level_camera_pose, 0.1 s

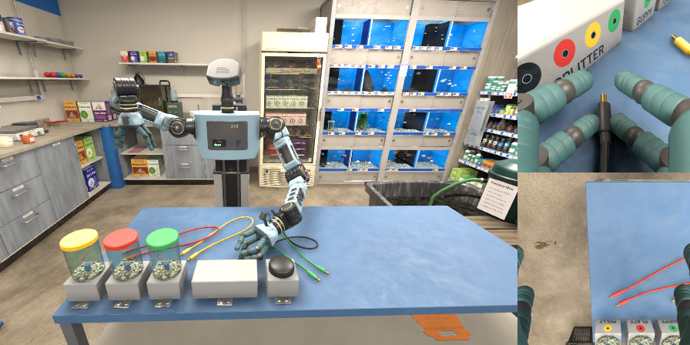R -484 246 927, 0 100 0, 100 0 5, 112, tips 19 -66 131, 19 66 131, -19 66 131, -19 -66 131. L -44 520 635, -75 32 -58, -61 0 79, 14, tips 19 15 131, 19 -15 131, -19 -10 129, -19 12 130. Base. Camera 1411, 0 35 94, 100 -1 0
R379562482500600500600500505112t500500500i500500500m500500500r500500500 L489630409425532442439500579014t500500500i500500500m500500500r500500500 B500500500

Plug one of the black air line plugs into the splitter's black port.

R379561482 L489621410427533440436500577015t500501500m500515493r498485493
